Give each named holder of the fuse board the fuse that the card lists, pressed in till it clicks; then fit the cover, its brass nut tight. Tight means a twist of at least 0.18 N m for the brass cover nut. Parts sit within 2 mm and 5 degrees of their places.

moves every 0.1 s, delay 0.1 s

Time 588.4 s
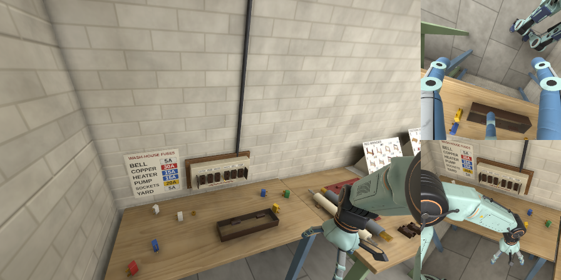C525 R606652329499600499401499489142t500418647i571541647m429541647e569531276 E493525

hold
B505501500
B517505500
B532510500
B544513500
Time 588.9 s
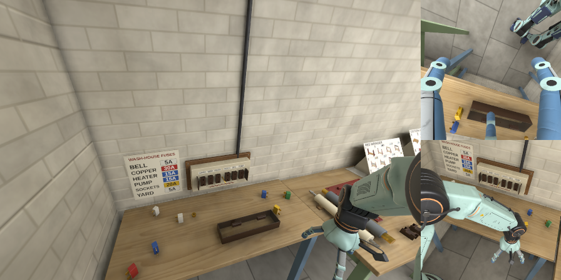C524 R606651330499600500401499489142t500418647i571541647m429541647e569531276 E493524

B546514501
B539512501
B527508500
hold
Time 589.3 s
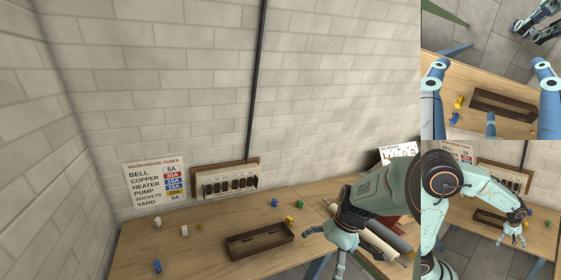C525 R606652329500600499401499489142t500418647i571541647m429541647e570531273 E493525

hold
hold
hold
hold
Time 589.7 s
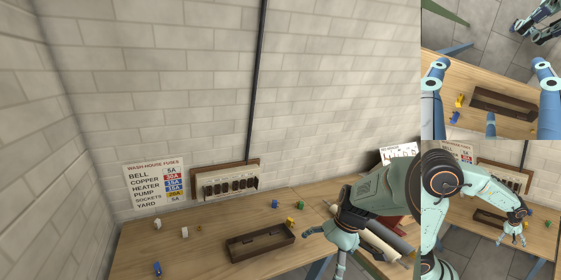C525 R606652330499600499401499489142t500418647i571541647m429541647e569531277 E493524

hold
hold
hold
E502510
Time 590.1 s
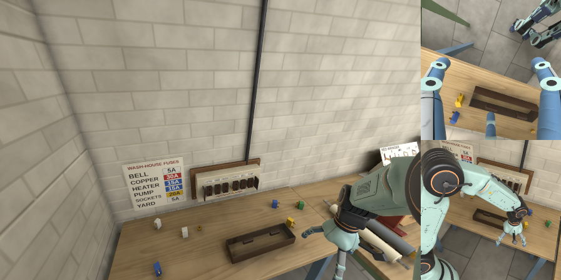C525 R606652329499600499401499489142t500418647i571541647m429541647e569531276 E493525

E506534
E512564
E515583
E515581
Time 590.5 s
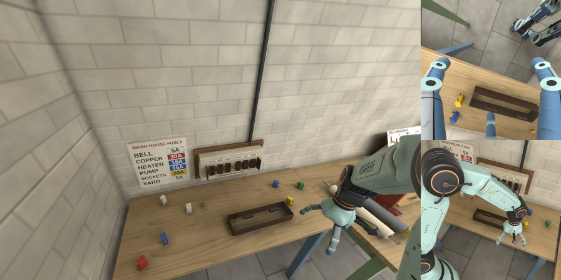C534 R609648326499600499400499492142t500418647i571541647m429541647e571528274 E495534

E511558
hold
hold
hold
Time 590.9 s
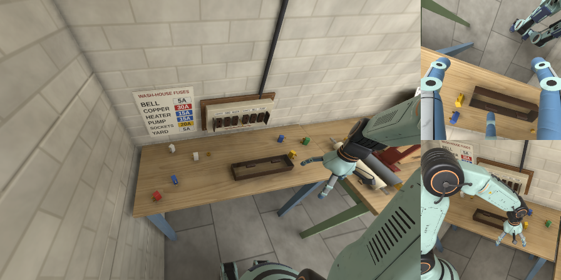C548 R614643322499600499400499497142t500418647i571541647m429541647e573522272 E497548

hold
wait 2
R487501502498505502500t500503500i497498500m503498500
R473502505496511504500t500512500i490494500m510494500
R457504509493516505500i490494500m510494500
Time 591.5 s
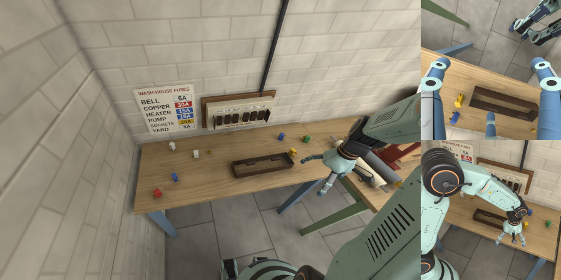C548 R611643322498600498400498500142t500419647i570540647m430540647e572522272 E497548

R445505512490520505500t500510499i491495499m509495499
R440505513488522504500t500507499i491495499m509495499
R438505512486522503500t500506500i490495500m510495500
R437505512486521502500t500505500i489494500m511494500
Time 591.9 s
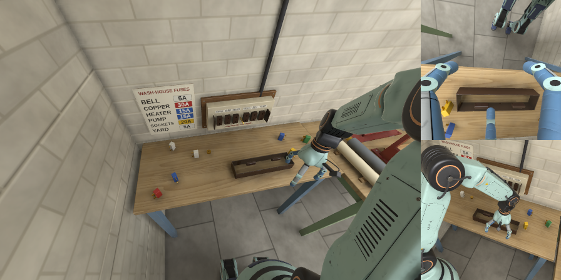C548 R590645326491599486404495528117t500433646i557533647m443533647e568524277 E497548

R437505512486521500500t500506500i489494500m511494500
R437505512485520497500t500507500i490494500m510494500
R437506513485519495500t500508500i490494500m510494500
R438506512487519493500t500509500i490494500m510494500
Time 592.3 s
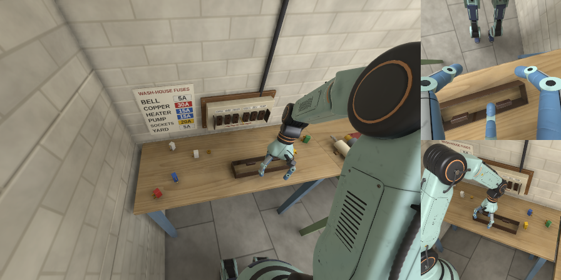C548 R563647331486594469418506556093t500440646i545526646m455526646e560529287 E497548

R437506512487519491500t500509500i490494500m510494500
R437505512488518489500t500509500i490494500m510494500
R437505512489518487500t500512500i491495500m509495500
R437506512491519486500t500512500i496497500m504497500
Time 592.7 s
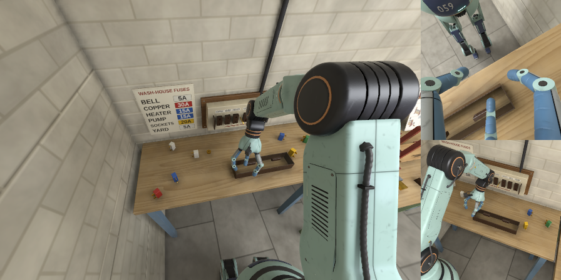C548 R536649336489588454438530573068t500451646i533519647m467519647e549538298 E497548

R437506511493519485500t500512500i496498500m504498500
R437505511494519484500t500502500i498499500m502499500
R436505512496519484500t500507498i487493496m513493496
R437506511498519484500t500505500i499500500m501500500
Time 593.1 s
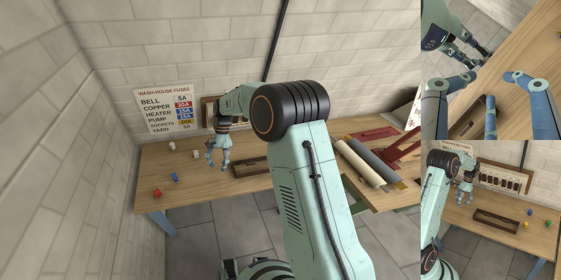C548 R509651341496584446470551581051t500464646i528516647m473516647e534550306 E497548

R438506511499519484500t500504501
R438505511501520484500t500501500i501500500m499500500
R437505511503521485500t500501501i503501501m497501501
R438506510504522487500t500501500
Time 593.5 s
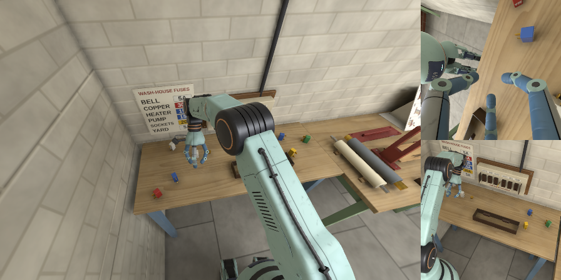C548 R483653346502583445507555583044t500468647i525515646m475515646e518566310 E497548

R442507509505522488500
R456513503505517492500
R473519496504510496500
R487518493503505499500
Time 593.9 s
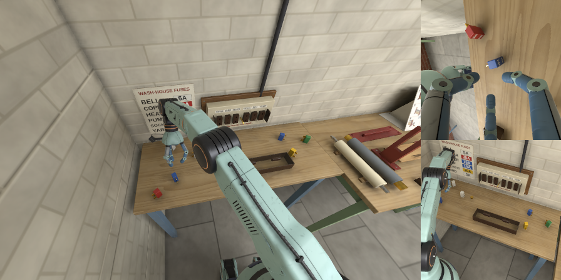C548 R459657349503586449541546579045t500469647i527515647m474515647e505584311 E497548

R496515494
R500508497
hold
R500500500
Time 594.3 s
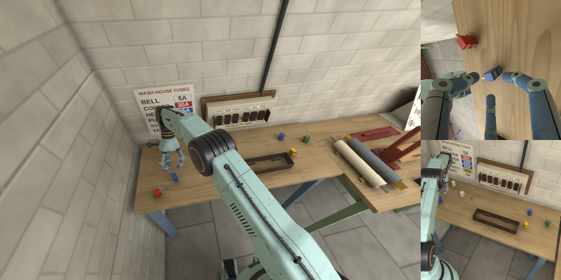C548 R456663347502587451545543578046t500469647i527515647m473515647e503584310 E497548

hold
hold
R501504498
R501509496500501500500
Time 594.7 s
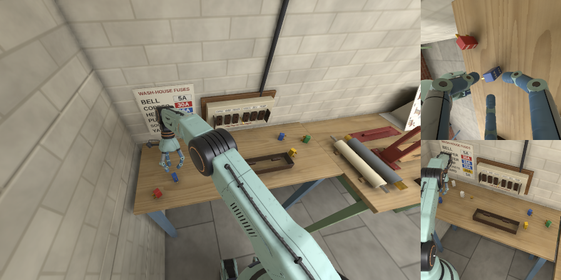C548 R456663347501587451544543579046t500469647i527515647m473515647e503584310 E497548

R501513495
R501516494
R500517493
R500515494t500506500i494497500m506497500
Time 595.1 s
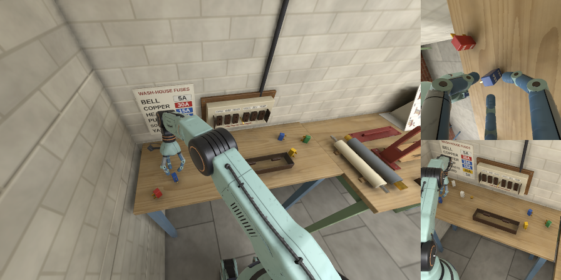C548 R456668345501587451545543578046t500469647i527515647m473515647e503583309 E497548

R500511496t500512500i489494500m511494500
R500507497t500512500i489494500m511494500
R500504498t500504500i497498499m503498499
Rt500509496i488493494m512493494
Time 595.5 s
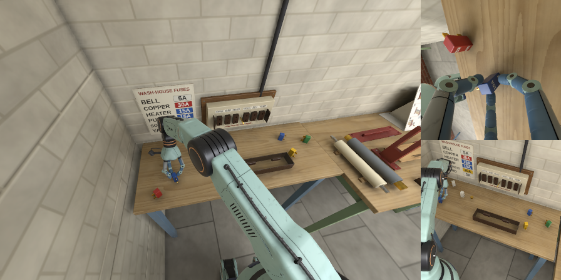C548 R456673343501587451545543578031t500477647i520512647m480512647e503584309 E497548

Rt500520489i476486484m525485483
Rt500530481i467481472m535479471
Ri474485478m533478472
R500497500t500521488i480489485m528480479
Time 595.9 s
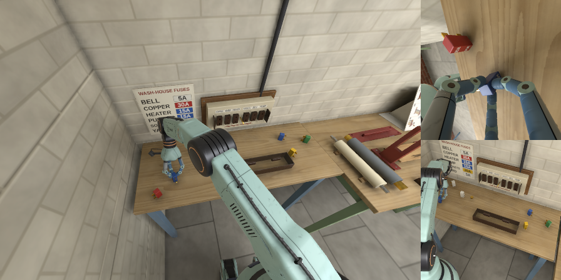C548 R456674343501587451545543578015t500483645i509505642m485511645e503583309 E497548

R500491500t500519489i482489486m527480479
R501480500t500516492i484491489m523481483
R503472501500499501500
R515472506501493505500m523480483
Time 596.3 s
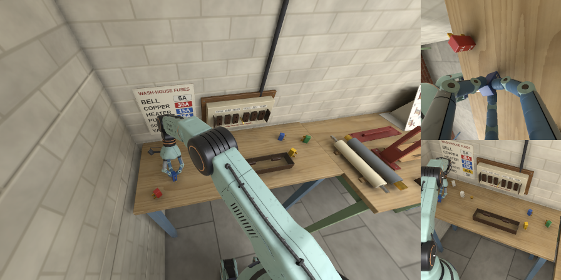C548 R456669342501587451545543578015t500483644i509505642m485512645e503580308 E497548

R528476511502485510500t500517491
R540482516505479514500t500519490i483490487m524479481
R547487519507475516500
R550489519508473516500t500521488i480489484m528477477
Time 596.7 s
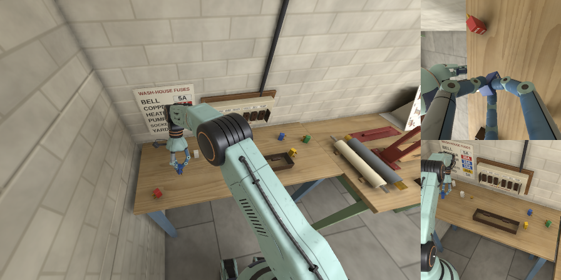C548 R467659347498589455523544587015t500483645i508505642m485511646e511568308 E497548

R550490520510473515500t500524486i477487481m530476474
R550490520511472513500t500525484i475486479m532475471
R550489519512471512500
R550489519513471511500i476487479
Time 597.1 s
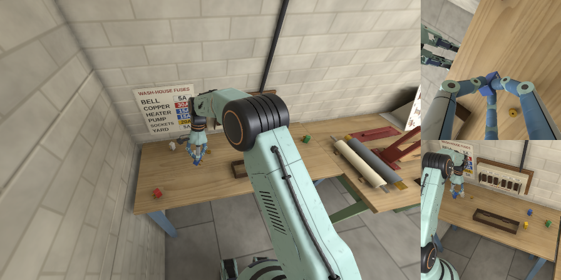C548 R489655355492594466477531592014t500483644i508505642m484511646e525555307 E497548

R549489519514471509500
R549489519515470507500
R549490518515470505500t500524485m531474471
R550490519516469503500
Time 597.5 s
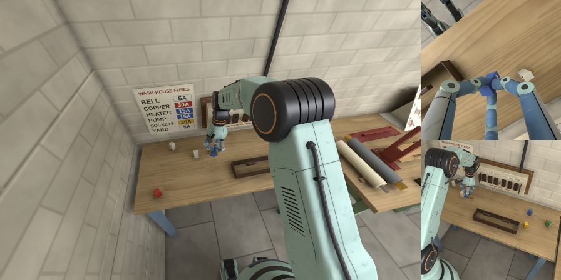C548 R510651364489598482436507577014t500483644i508505642m484511646e537545303 E497548

R549490519516468501500
R549489519516468498500
R548490518516468496500
R549490518515468494500
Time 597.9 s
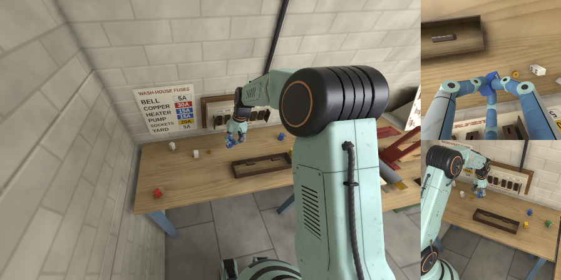C548 R532646373490599501408491539014t500483644i508505642m484511646e547538298 E497548

R549490519515468492500
R548490519515468490500
R549490519514467487500i476488480m531473470
R549490519513468485500
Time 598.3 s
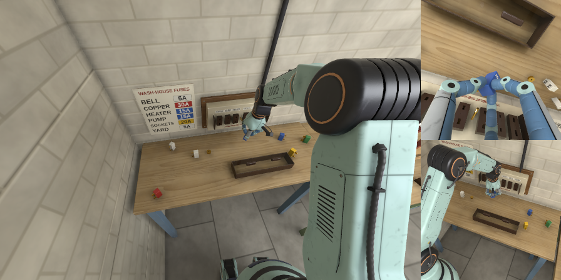C548 R553642381495598520401497490014t500483644i508505642m484511646e554535295 E497548

R547491519512469484500
R541492520510473484500
R531494522508479486500
R517497525505487491500
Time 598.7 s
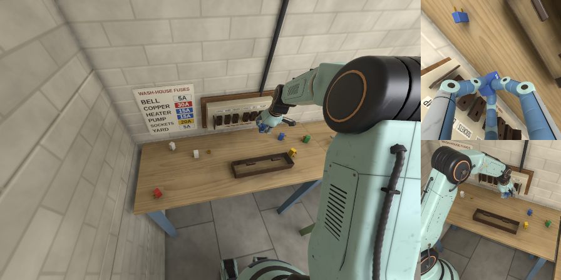C548 R573638390503593536417523449014t500483644i508505642m484511646e560534294 E497548

R505501524502494495500
R498502520t499523487i479490483m530473472
R497502513t499517492i485494490m523476480
R499500506
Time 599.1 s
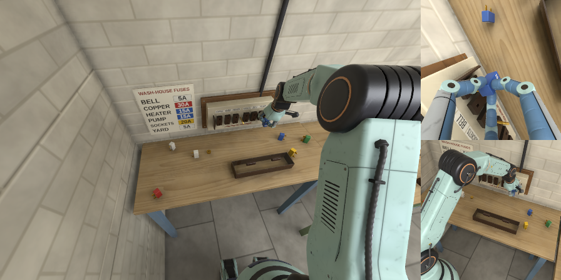C548 R578638400507591540427532439014t500483644i508505642m484511646e562539299 E497548

hold
Ri486495491
hold
R500500501
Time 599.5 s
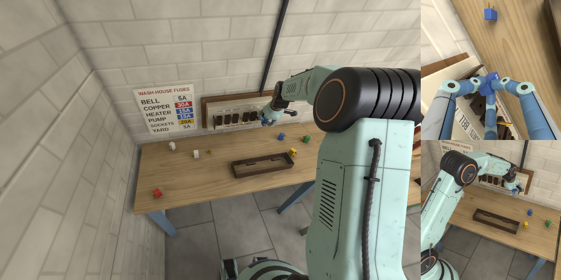C548 R578638401507591541427532440015t500482645i507505642m483509646e562540300 E497548

R500500503
R499500505498499500500t499519490i488495492
R499501507497498500500
R499501509497498500500
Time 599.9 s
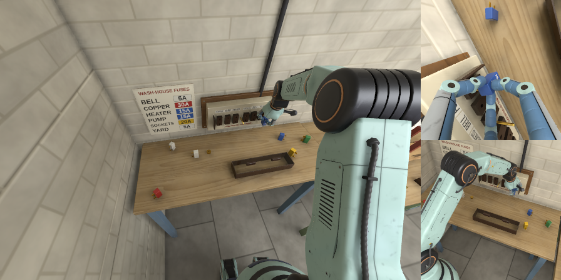C548 R578638402507592540427532439015t500482645i507505642m483509646e562541301 E497548

R499500509498499500500
R498500509
R499500507
R499500504
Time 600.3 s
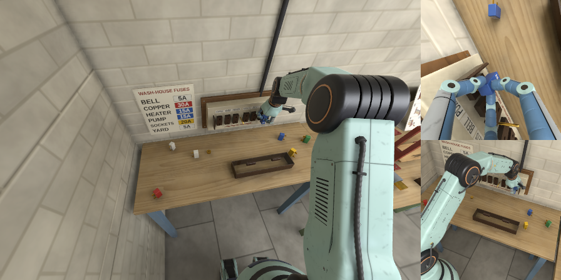C548 R577638406506593537428530437015t500482645i507505642m483509646e562545304 E497548

R499500503t499522488i485493490m527475476
Rt499525485i482491487m530474472
Rt499528483i479489484m533472468
Rt499527483i480489484
Rt499527483
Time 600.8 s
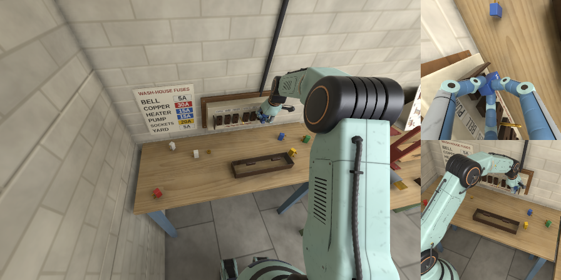C548 R577638407506593536428530437014t500482645i507505642m484509646e562546305 E497548

R499500505501500500500t499527482m533472467
R498501508503500500500
R498502509505500501500t499527483m532473469
R498502509507500501500t499526485i480489485m531473470
R497502510506500500500t499526484i480489485m532472467
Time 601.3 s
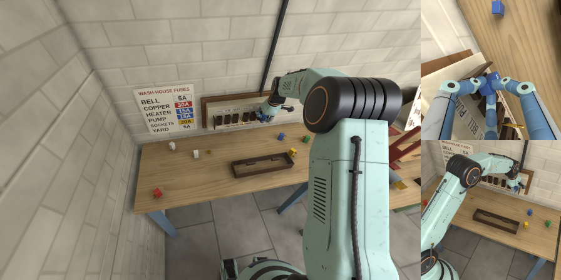C548 R577638409506592539428531438015t500483645i508505641m484510646e562546306 E497548

R497502510505500500500t499527483
Rt500526484i476485480m534480472
hold
R498501506499500500500
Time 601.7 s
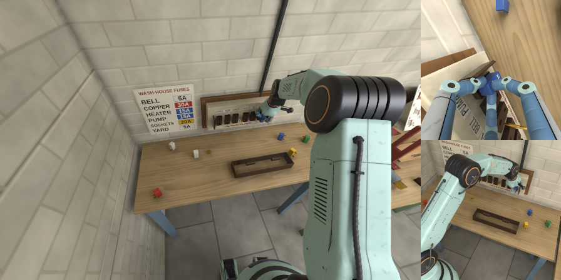C548 R576639410505590544428534440015t500483645i508506641m484511646e562545305 E497548

R499500503497499499500
R499500500496499499500
R499500499497500499500
R499500499498500499500
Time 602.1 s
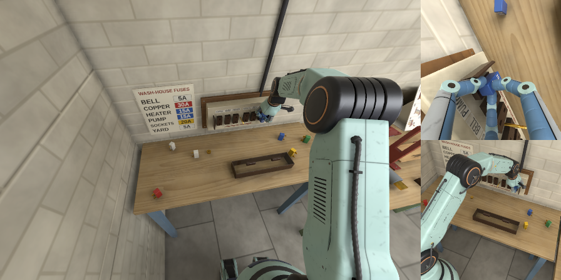C548 R577638409506592539428531438014t500483645i507506641m485511646e562546305 E497548

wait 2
Rt500520489i482489486m527483481
Rt500507497i493496496m510494495
Rt500499500i501501500m499500500
Rt500497500i503502500m497502500
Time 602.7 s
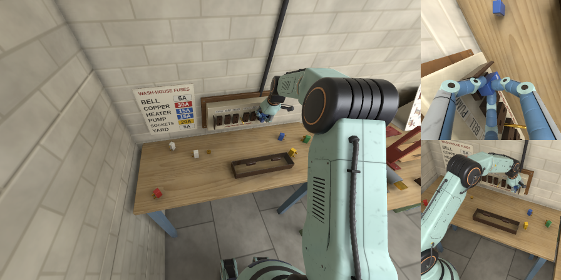C548 R577638409507592538428530438015t500482645i507505641m484511646e562547306 E497548

R500500499t500497500i504502501
hold
Ri502501500
Rt500498500
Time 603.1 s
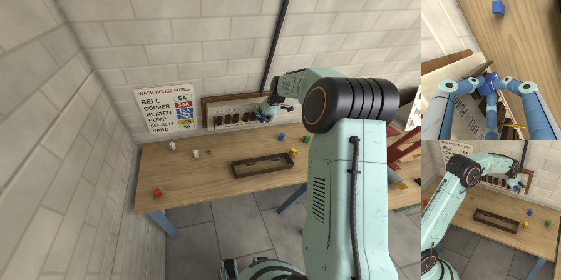C548 R577638409507592538428531438020t500480645i510507642m482512646e562546306 E497548

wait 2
Rt500498500
hold
Rt500497500
R501499500
R501496498
R501491495
R502487489
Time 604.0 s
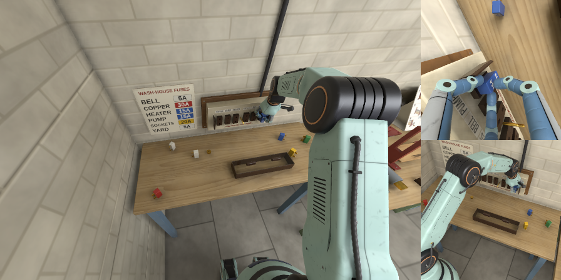C548 R576637408507592538428531437023t500477645i511507642m481512646e561546305 E497548

R501485483t500500501i503502501m499500500
R500486474499500501500t500500501i507503503m498500500
R496491468498501503500t500494501i513507504m493503501
R480500471496504507500t500493501i512506504m493503501
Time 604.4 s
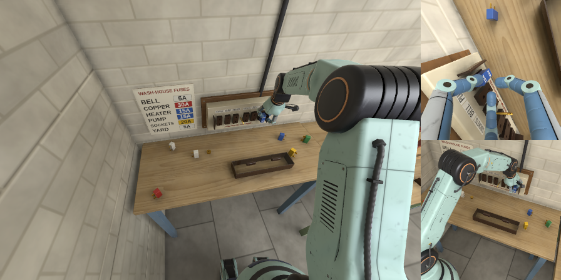C548 R576632399506593537428530438028t500476646i515509643m480513646e561539298 E497548

R461509480494507511500
R447515486491509513500i505502501
R441517488489509514500
R438518489489510514500t500499500i502501500
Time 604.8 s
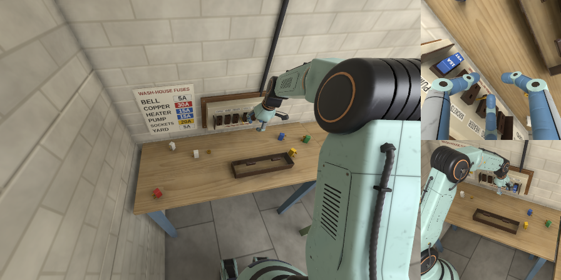C548 R558636390494596528418512444044t500470647i525515646m474515647e557535295 E497548

R439518490488510514500
R438519489487509514500
R439518489487509513500
R440518489487509512500
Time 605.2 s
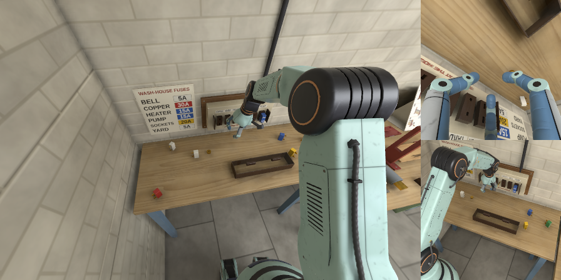C548 R531644385478597513411486457046t500469646i527515646m474515647e550540300 E497548

R439518489487509511500
R439519490486508511500
R441520490486508510500
R451523492489506507500
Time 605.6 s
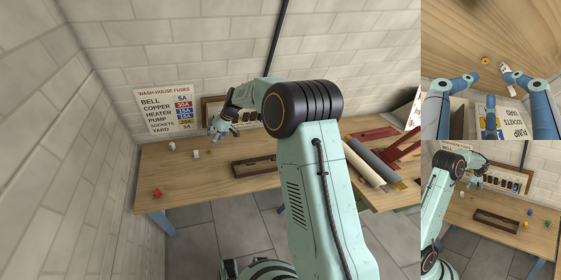C548 R504651380465593498410465475046t500469646i527515646m474515647e542548307 E497548

R462525493493504505500
R477522495497502503500
R489517498
R496510500500500501500
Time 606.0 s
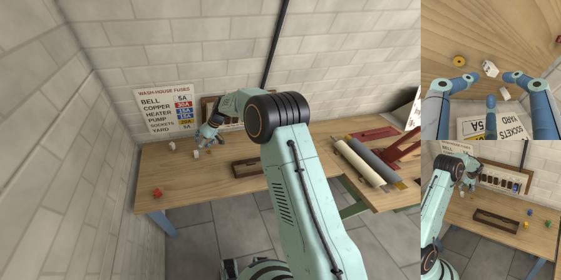C548 R490661377459591491411458483046t500469646i527515646m474515647e535557311 E497548

hold
hold
hold
R499504499
R497509498
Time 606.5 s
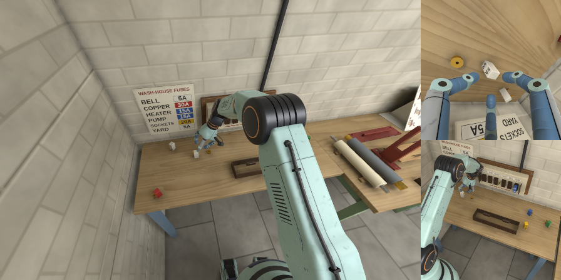C548 R489663378459591491411458483046t500469646i527515646m474515647e535559312 E497548

R495514498500501500500
R495517499
R495517499
R495515499t500506500i495498500m505497500
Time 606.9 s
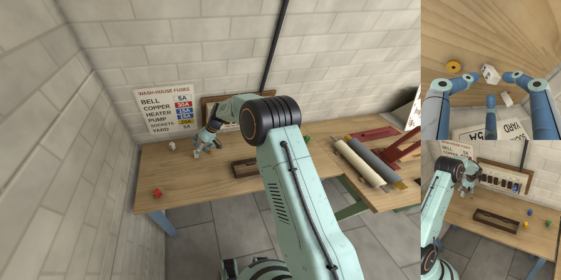C548 R488668377459591492411458484046t500469646i527515646m474515647e533561314 E497548

R496512499t500512500i490494500m511494500
R497508500t500512500m511494500
Rt500511500i490494500m509494500
Rt500507497i491495496m510494495
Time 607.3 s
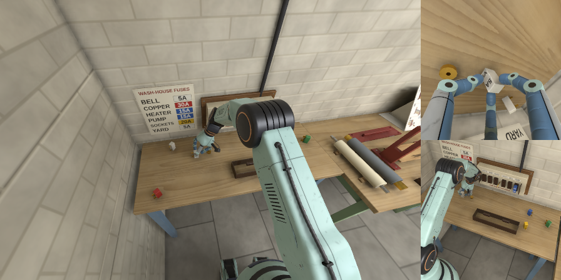C548 R486673377458591492411458484028t500479647i520511647m482511647e532564315 E497548

Rt500515491i479488487m522488486
Rt500522485i468483475m533482474
Rt500522485i466483472m535483471
R500497500t500520487i466484473m534484472
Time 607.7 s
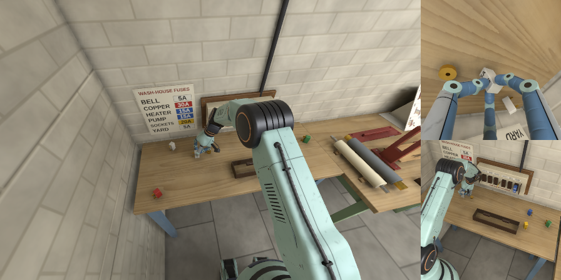C548 R486673377458591492411458484015t500488643i517506645m485506645e532565315 E497548

R500491500i466485474
R500480500t500519488
R504470499500502499500
R518468499498510498500
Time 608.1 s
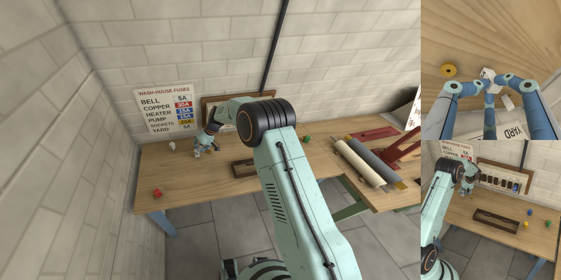C548 R486669377458591492411458484014t500489642i516506644m485505645e532562314 E497548

R535472500497519496500
R549477501496526495500
R556481500496530495500
R559482501497532495500
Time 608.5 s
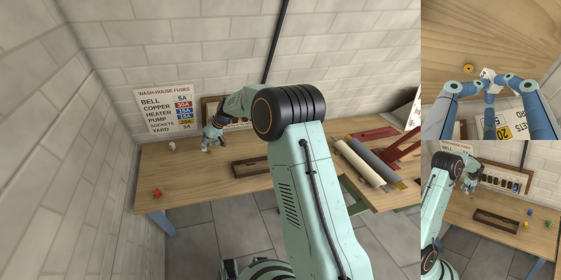C548 R499657377462592499408462508014t500489642i516506644m485505645e539550307 E497548

R559482503498532495500
R558482506499532496500
R558483509500533497500
R557483513502532498500i466486474m534485472
